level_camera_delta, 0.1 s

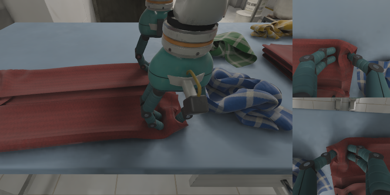R 47 228 172, -1 100 0, -100 -1 -10, 25, tips 0 -20 143, 12 22 145, -12 22 145. L 26 229 364, -1 100 0, 100 1 9, 27, tips 0 24 145, 12 -21 145, -12 -21 145. Base. Head 0 45. Camera 1047, 0 70 71, 100 0 0

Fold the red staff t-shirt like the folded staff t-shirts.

R501501500500500500509t500493502i500504501m500504501 L500503500500500500508t500503500i500495501m500494501 B500500500
